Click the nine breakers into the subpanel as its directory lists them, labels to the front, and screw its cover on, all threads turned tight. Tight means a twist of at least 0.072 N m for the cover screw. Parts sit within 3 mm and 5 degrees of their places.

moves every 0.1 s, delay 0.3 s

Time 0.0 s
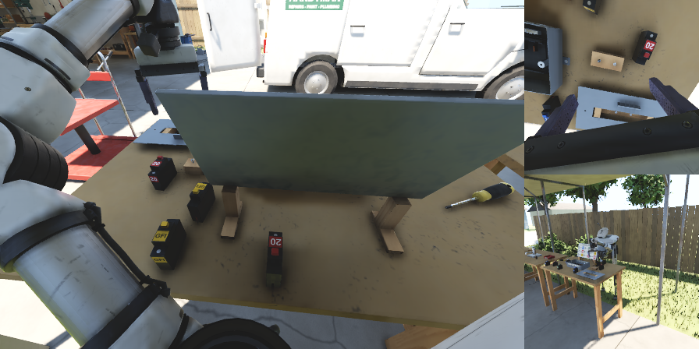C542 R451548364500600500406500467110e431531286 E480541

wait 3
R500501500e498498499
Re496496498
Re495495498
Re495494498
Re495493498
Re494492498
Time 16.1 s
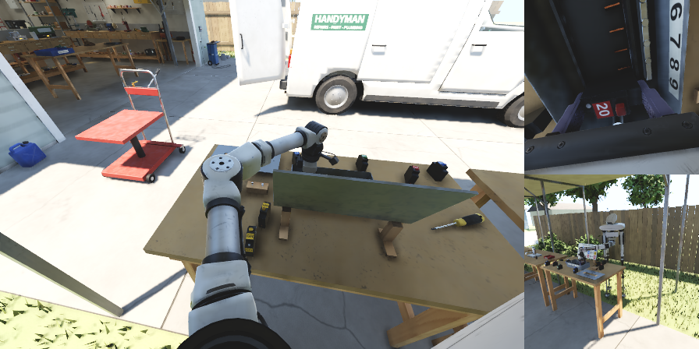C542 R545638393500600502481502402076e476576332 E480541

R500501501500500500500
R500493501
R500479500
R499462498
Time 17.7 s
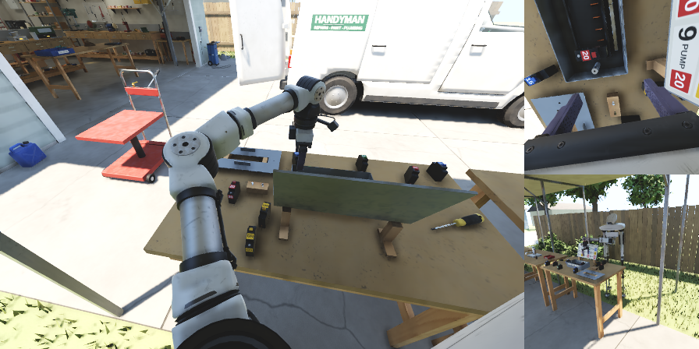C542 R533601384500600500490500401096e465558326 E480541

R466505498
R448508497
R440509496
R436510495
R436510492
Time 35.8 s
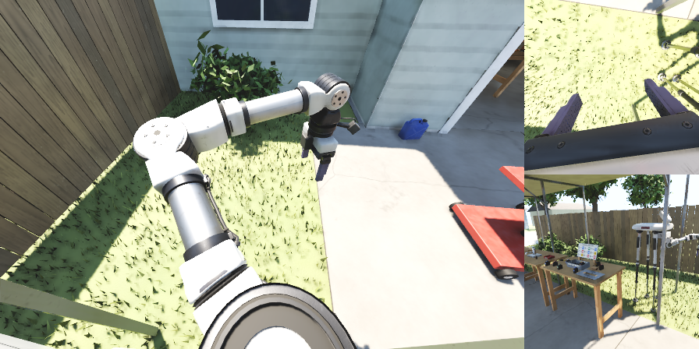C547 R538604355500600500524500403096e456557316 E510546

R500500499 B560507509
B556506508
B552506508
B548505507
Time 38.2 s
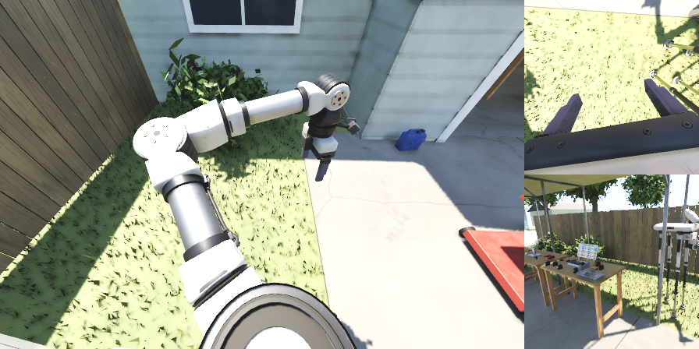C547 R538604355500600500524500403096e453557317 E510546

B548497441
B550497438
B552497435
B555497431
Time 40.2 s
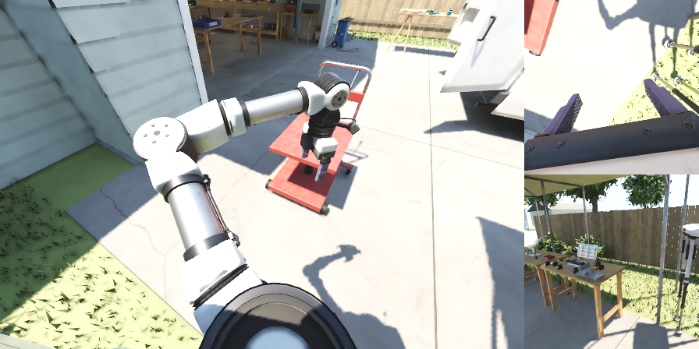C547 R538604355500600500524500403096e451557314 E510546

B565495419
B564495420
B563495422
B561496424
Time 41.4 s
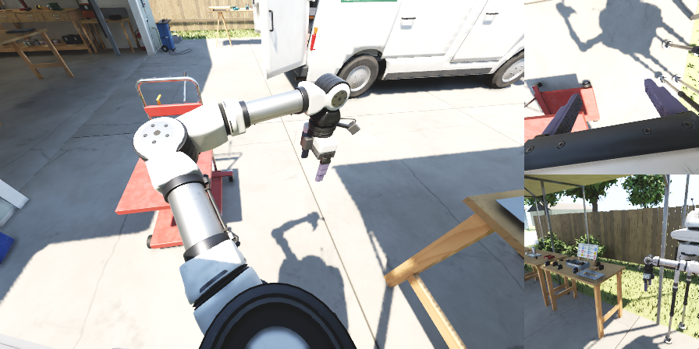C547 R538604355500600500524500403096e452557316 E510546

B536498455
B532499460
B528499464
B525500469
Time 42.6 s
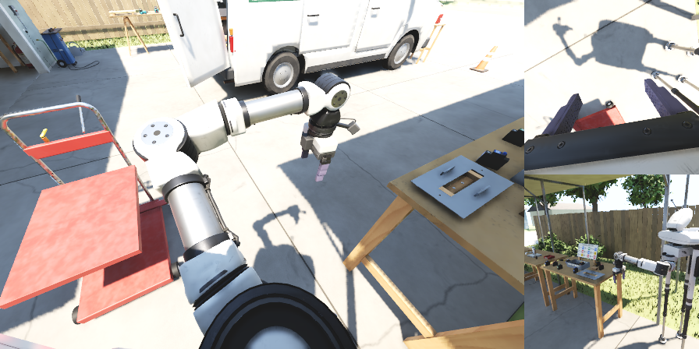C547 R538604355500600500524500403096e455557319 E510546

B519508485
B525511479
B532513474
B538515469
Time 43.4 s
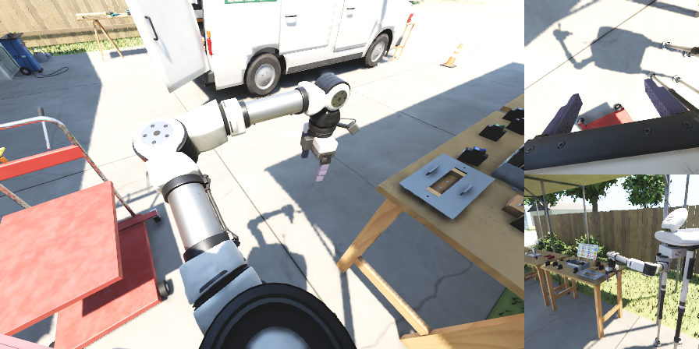C547 R538604355500600500524500403096e455557317 E510546

B561524450
B564525447
B567526445
B568527444
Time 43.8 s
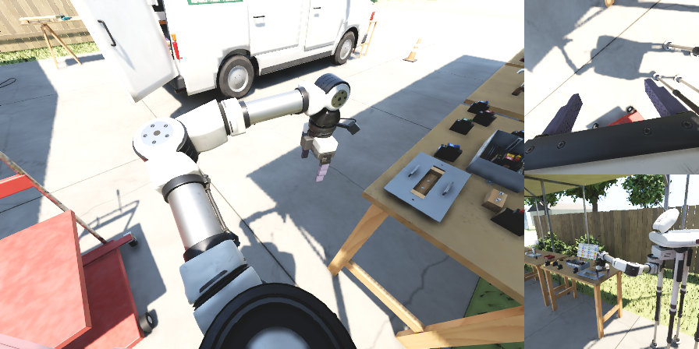C547 R538604355500600500524500403096e454557315 E510546

B569527443
B569526443
B569526444
B567526445
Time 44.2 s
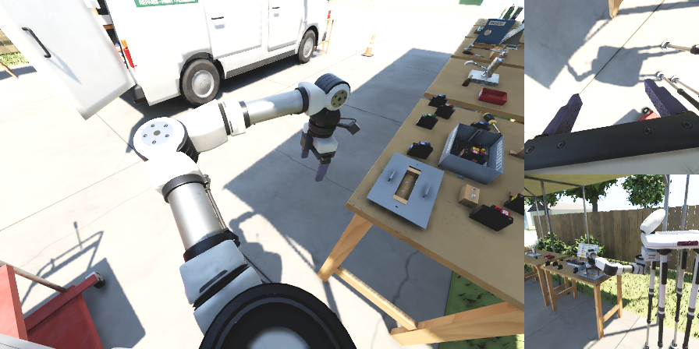C547 R538604355500600500524500403096e454557315 E510546

B565526446
B563525448
B560523451
B556522454
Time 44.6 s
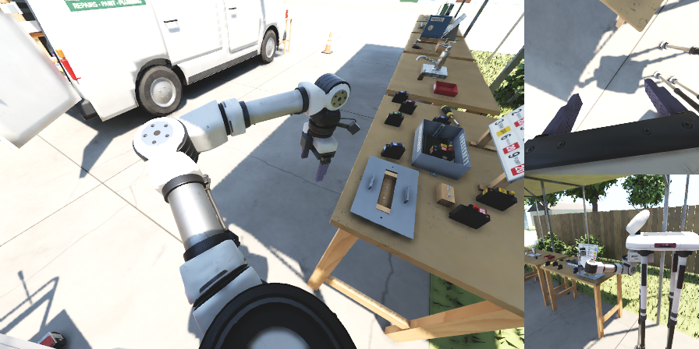C547 R538604355500600500524500403096e454557315 E510546

B551521457
B546519461
B541517466
B536514471
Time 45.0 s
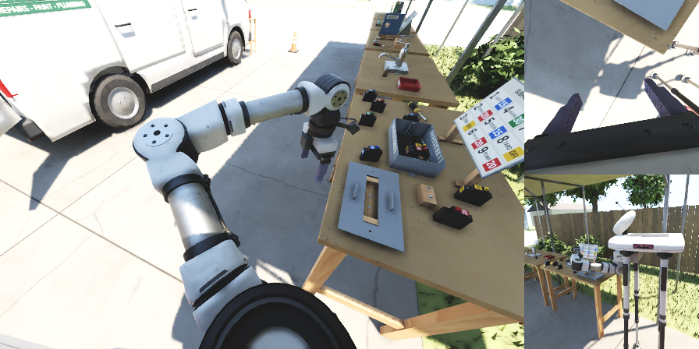C547 R538604355500600500524500403096e454557316 E510546

B529512476
B522510481
B516507487
B509504492
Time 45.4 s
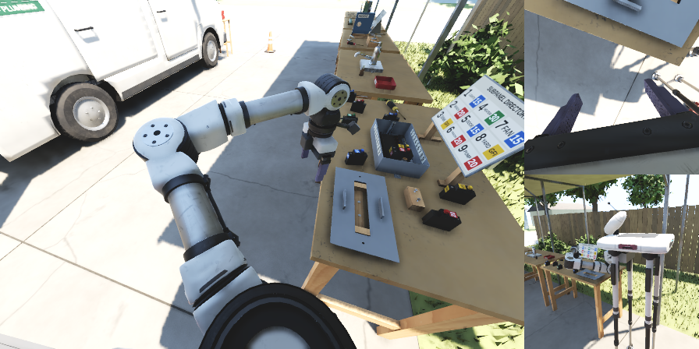C547 R538604355500600500524500403096e455557317 E510546

hold
B501503497
B503506495
B506510491
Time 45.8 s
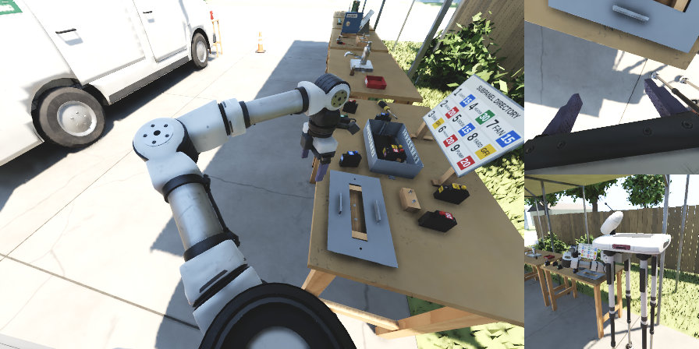C547 R538605355500600500524500403096e456557319 E510546

B508513488
B510516485
B512519481
B514523478
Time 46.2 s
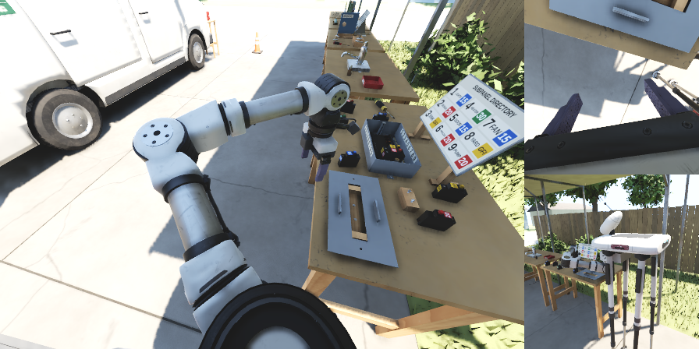C547 R538604355500600500524500403096e456557319 E510546

B516526475
B518529473
B519531470
B520533468
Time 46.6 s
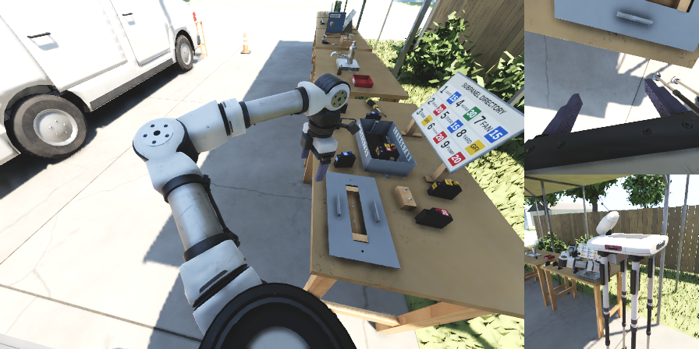C547 R538604355500600500524500403096e456557318 E510546

B522535466
B524538464
B525540461
B526541460
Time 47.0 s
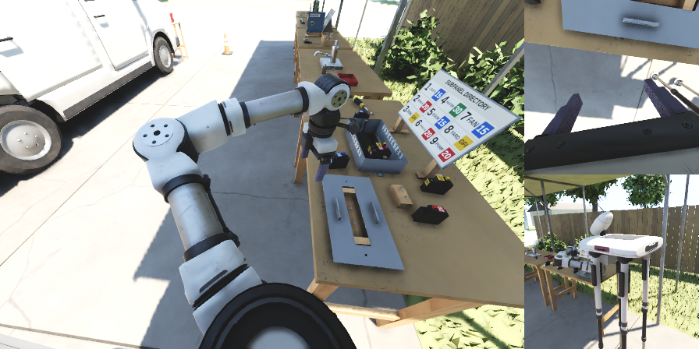C547 R538604355500600500524500403096e456557318 E510546

B526542459
B527543458
B528544457
B529545456
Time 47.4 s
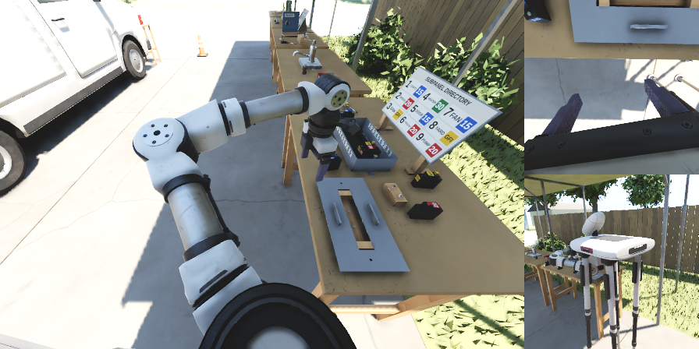C547 R538604355500600500524500403096e456557317 E510546

B529545456
B528545456
B528545456
B528544457
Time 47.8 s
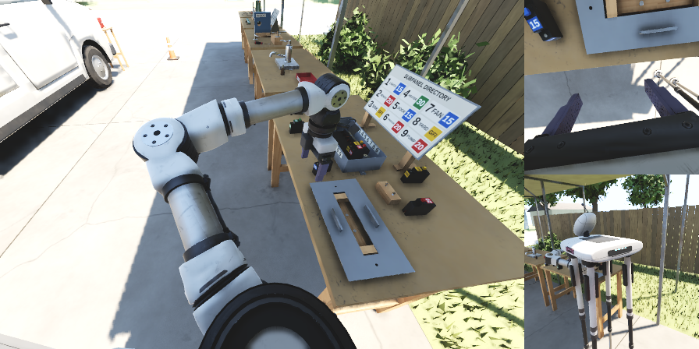C547 R538604355500600500524500403096e456557317 E510546

B528543458
B527543459
B526542459
B525540461
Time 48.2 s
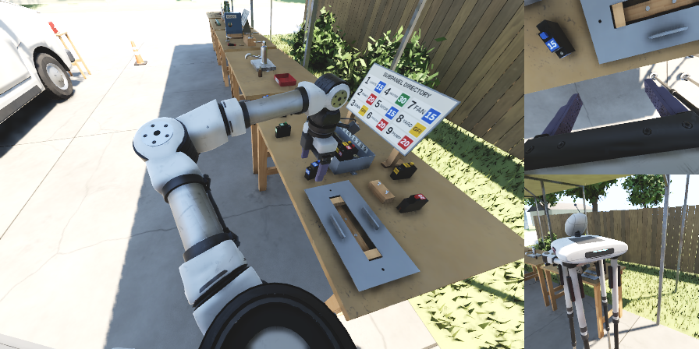C547 R538604355500600500524500403096e456557317 E510546

B524538463
B523536465
B521534467
B519532469
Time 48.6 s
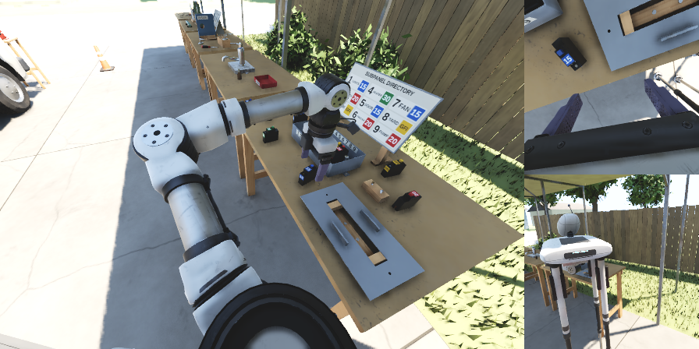C547 R538604355500600500524500403096e456557317 E510546

B518529472
B516526474
B514524477
B512521480
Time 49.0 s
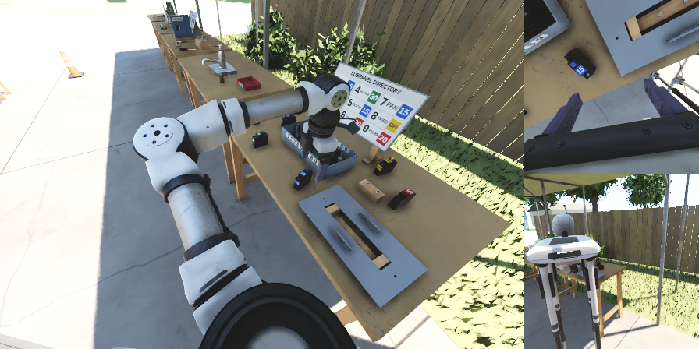C547 R538604355500600500524500403096e456557318 E510546

B511517484
B509514487
B506511490
B504507493
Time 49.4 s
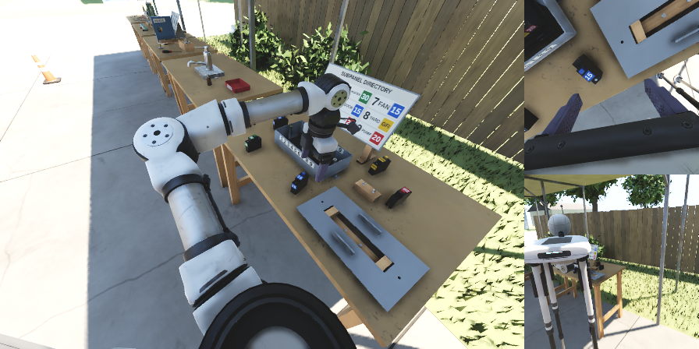C547 R538604355500600500524500403096e456557318 E510546

B502503496
B501502498
B501503497
B503506495
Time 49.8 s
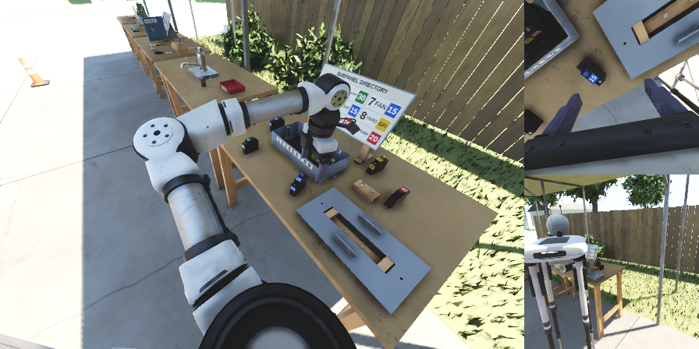C547 R538604355500600500524500403096e456557319 E510546

B506510491
B508514488
B509517485
B510520483
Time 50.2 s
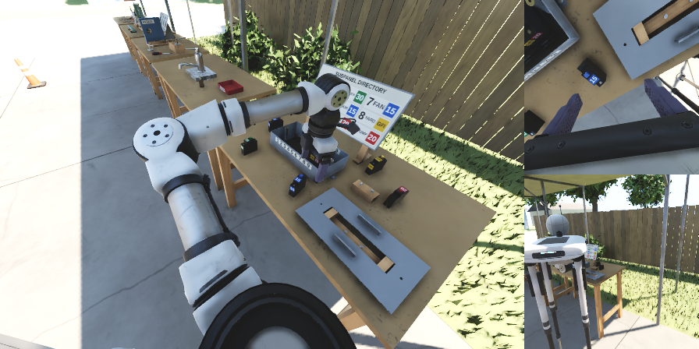C547 R538604355500600500524500403096e456557319 E510546

B512523481
B514525478
B516528475
B517530473
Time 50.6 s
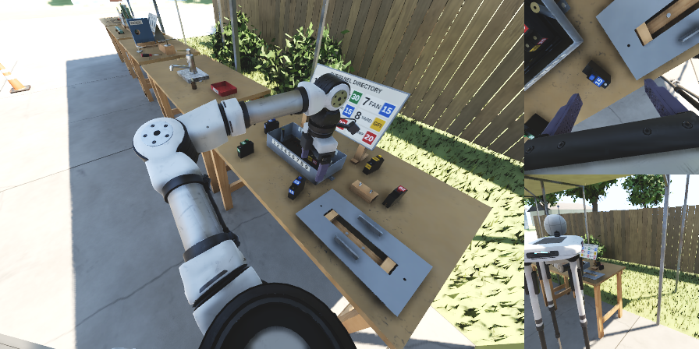C547 R538604355500600500524500403096e456557319 E510546

B518533471
B519535469
B521537467
B522539465
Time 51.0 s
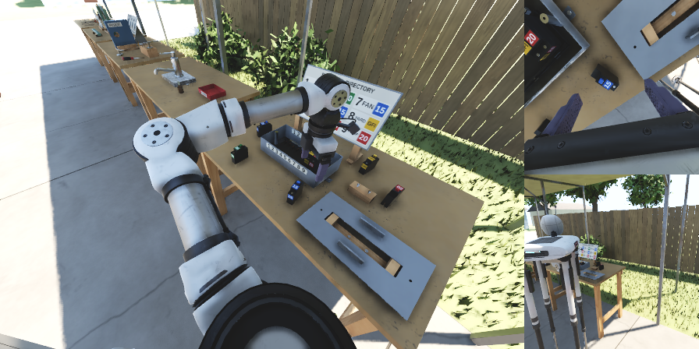C547 R538604355500600500524500403096e456557318 E510546

B523541464
B524542463
B524543462
B525544460
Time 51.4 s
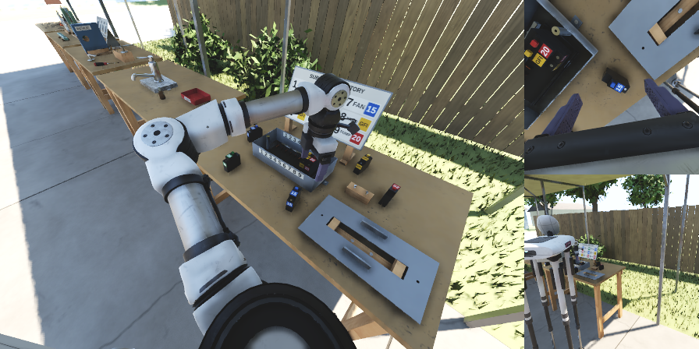C547 R538604355500600500524500403096e456557317 E510546

B525545460
B526545460
B526545460
B526545459
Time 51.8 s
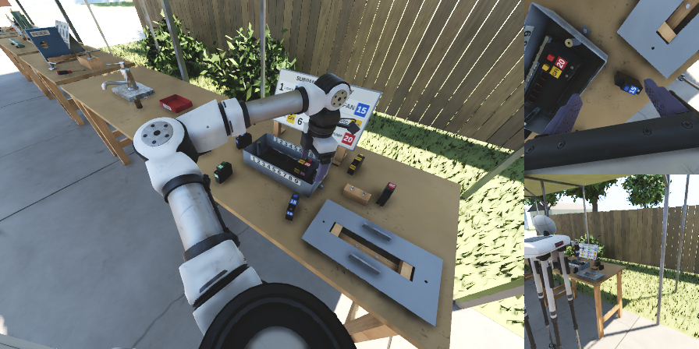C547 R538604355500600500524500403096e456557317 E510546

B526545459
B525545460
B525544461
B524543462
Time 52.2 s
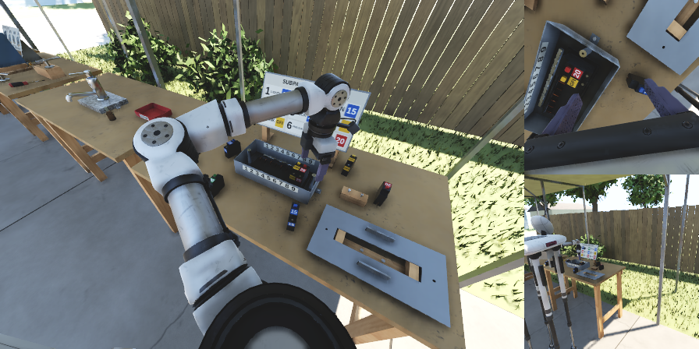C547 R538604355500600500524500403096e456557317 E510546

B524542463
B523541464
B522539465
B521537467
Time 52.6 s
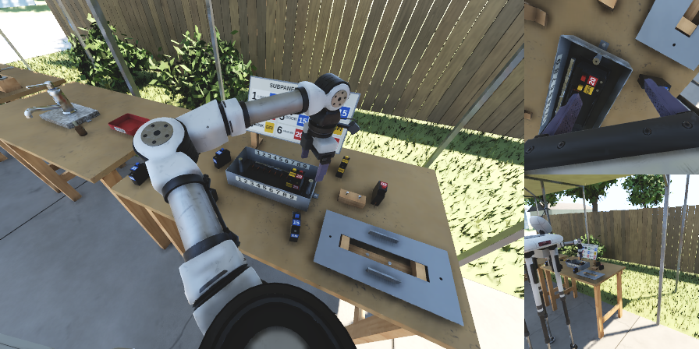C547 R538604355500600500524500403096e456557317 E510546

B520535469
B518533471
B517531473
B515528475
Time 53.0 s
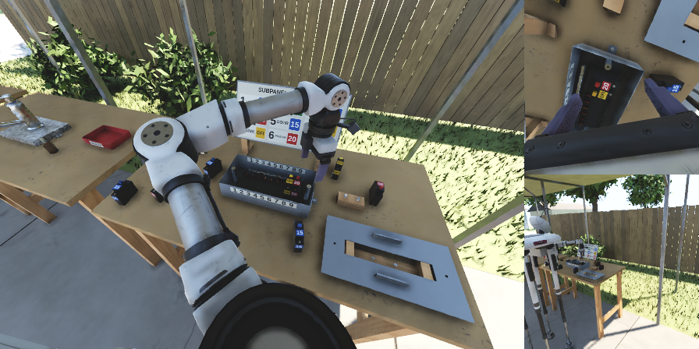C547 R538604355500600500524500403096e456557318 E510546

B514525477
B512522480
B511520483
B509517485
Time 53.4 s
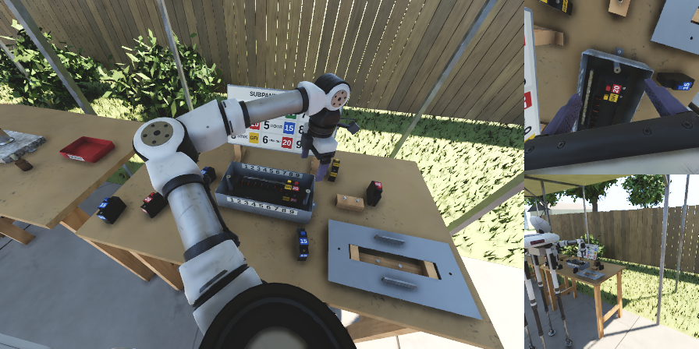C547 R538604355500600500524500403096e456557318 E510546

B507514488
B505510491
B504506494
B502503497
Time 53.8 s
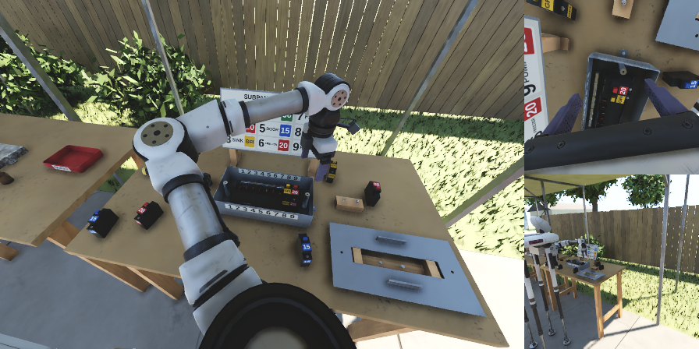C547 R538604355500600500524500403096e456557319 E510546

hold
hold
hold
hold
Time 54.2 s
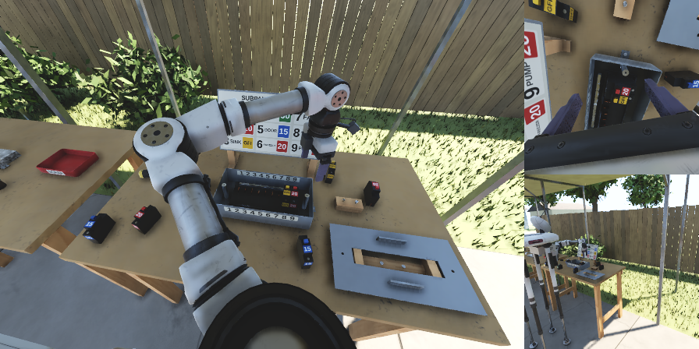C547 R538604355500600500524500403096e456557319 E510546

R500501498
R502505485500501501500
R504509471499502503500
R506514456499504505500
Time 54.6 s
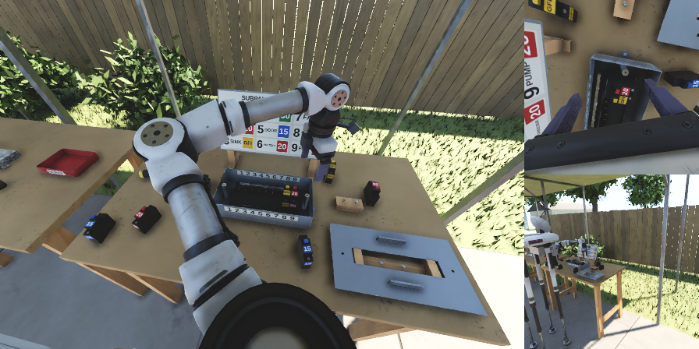C547 R538604355500600500524500403096e456557319 E510546

R507518446499506506500
R507519441498507507500
R507519440498507508500
R508519442498507508500
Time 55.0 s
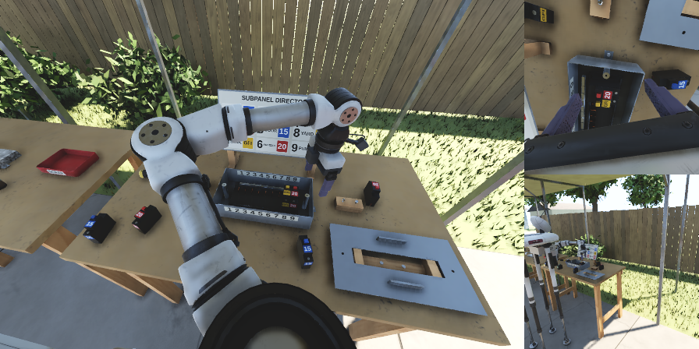C547 R540609341495600500519501402096e455556319 E510546

R507518445499506506500
R506514456499504504500
R504510469499502502500
R502505484499501501500
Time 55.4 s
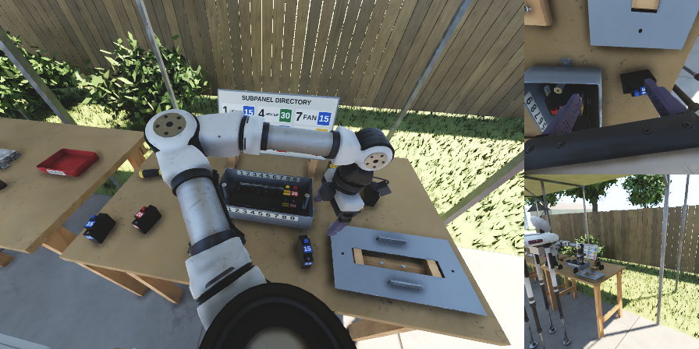C547 R543617317483599499509501400096e461554321 E510546

hold
R501500499
hold
R499502500
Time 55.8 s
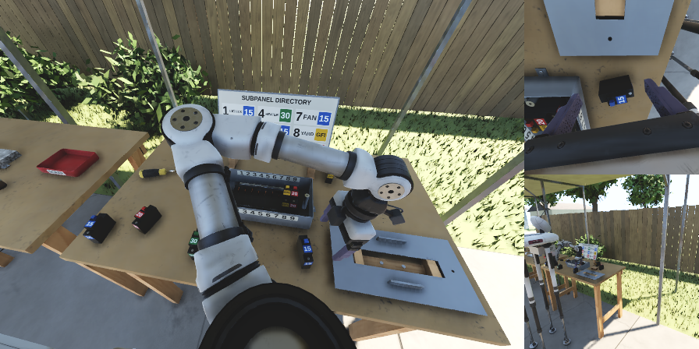C547 R544621305480598499506500400096e467553324 E510546

R491511500
R481523499500499500500
R475530498
R474531498
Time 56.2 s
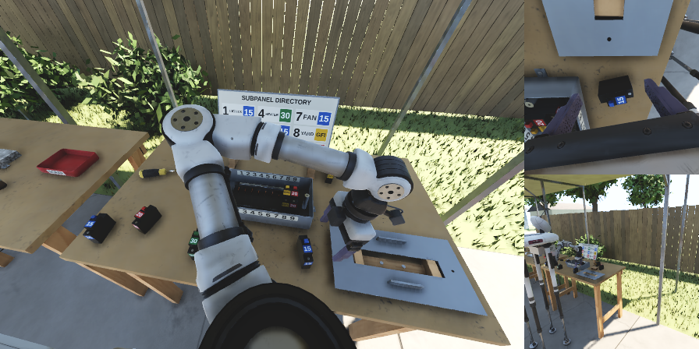C547 R543622305480598499506500400096e467553324 E510546

R477528498e477518492
R481523498e481514492
R490514499
R496505500500500500500
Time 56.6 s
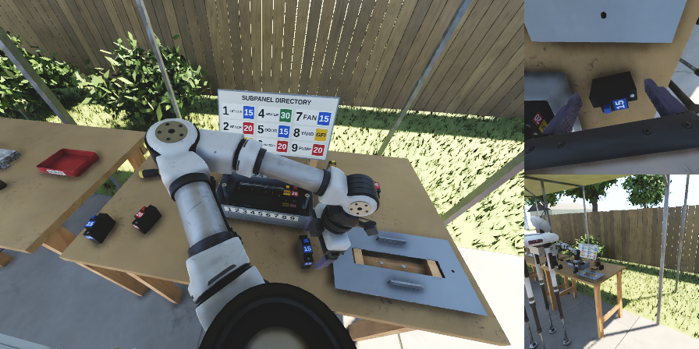C547 R533634305480598499507500400096e459558322 E510546

R500500500
hold
R500500500500500500460
R500500500500500500460
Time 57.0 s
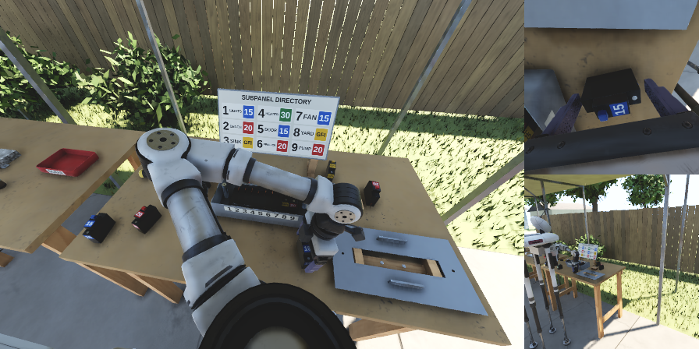C547 R529638304480598499507500400096e453562319 E510546

R500500500500500500460
R500500500500500500460
R500500500500500500460
R500500500500500500490
R502498500500500500490
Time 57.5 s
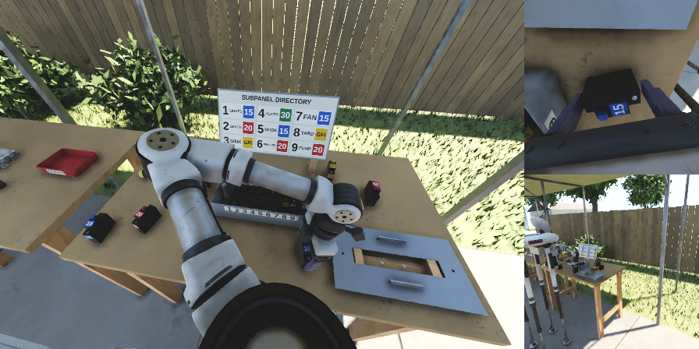C547 R530638304481598499507500400079e453562319 E510546

R510487501500500500490
R519475502
R528464503
R534457504
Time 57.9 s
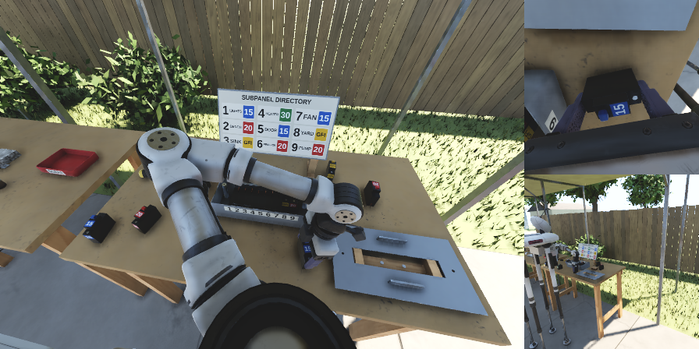C547 R530638304480598499507500400075e454562319 E510546

R532453509500501500500
R523455517500503500500
R499469531500505500500
R476485543500506500500
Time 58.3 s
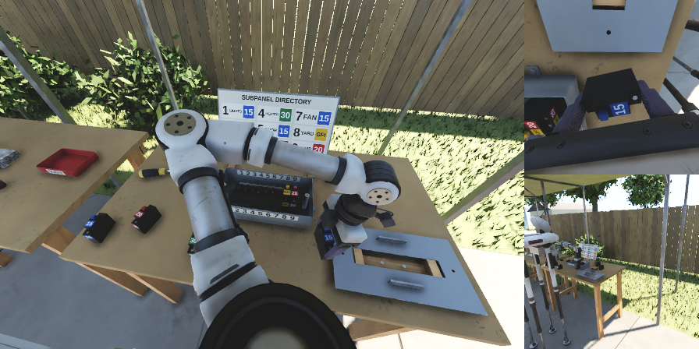C547 R542622306481598499507500400075e464555323 E510546

R461496548500507499500
R457499548500508500500
R456500548500508500500e466501477
R457501548501508500500e471493476
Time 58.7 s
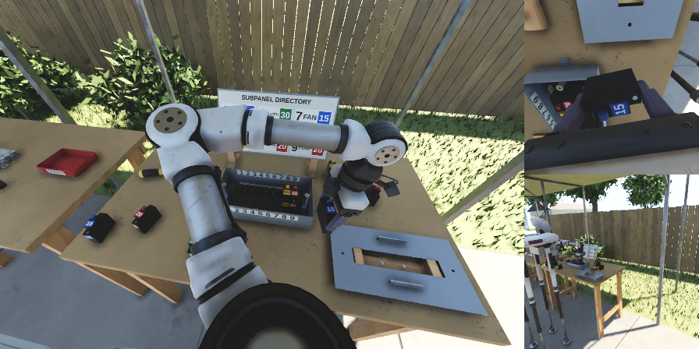C547 R540610320481598500499500400075e462551321 E510546

R457503547501507500500
R461509544501506500500
R474523531
R488536516501502500500
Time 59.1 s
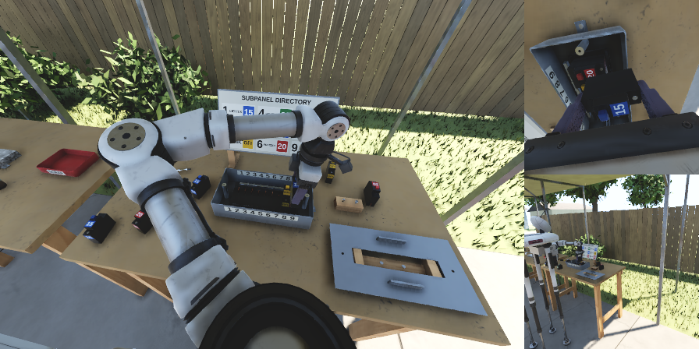C547 R522611340482598502488500401075e447553312 E510546

R498537505
R502530501
R502517499
R501506499500500500500
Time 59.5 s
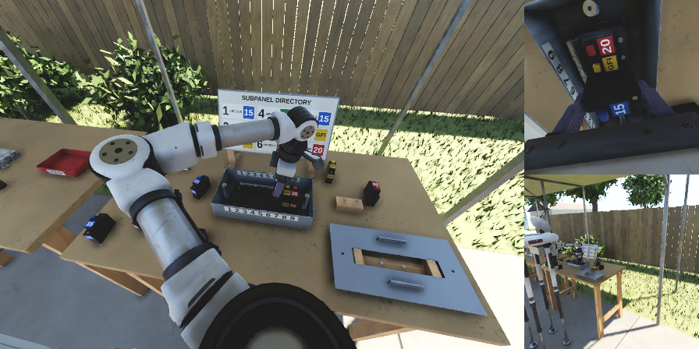C547 R512622351482598503483500401075e442559309 E510546

hold
hold
R502504500
R504510501
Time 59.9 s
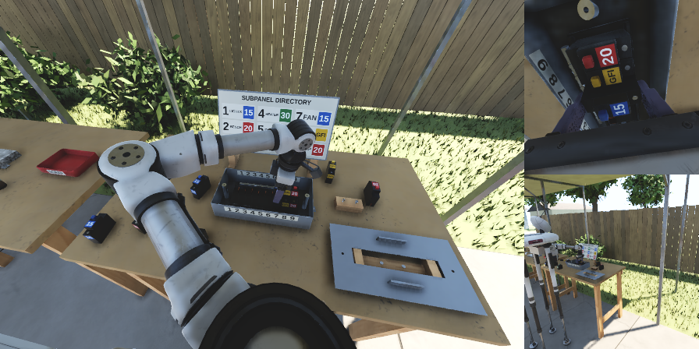C547 R513628351482598503483500401075e442563311 E510546

R503515501
R501517500
R499518499
R499517500
R499514500
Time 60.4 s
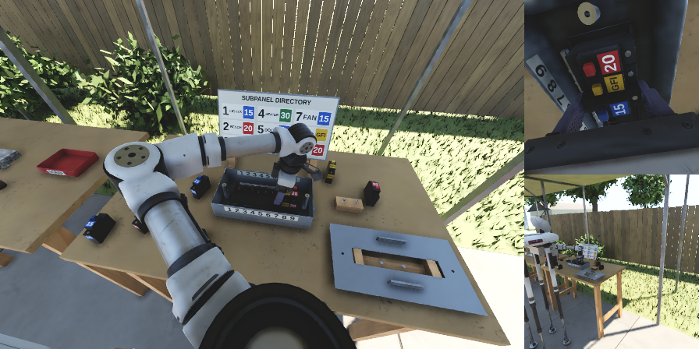C547 R514632352482598503483500401075e443565312 E510546

R498513500
R499505500
R499498500
R500496500
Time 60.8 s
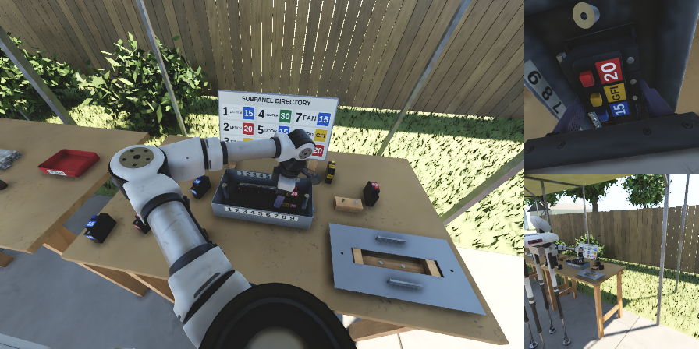C547 R514635352481598503483500401075e443567313 E510546

hold
hold
R499496500500500500521
hold
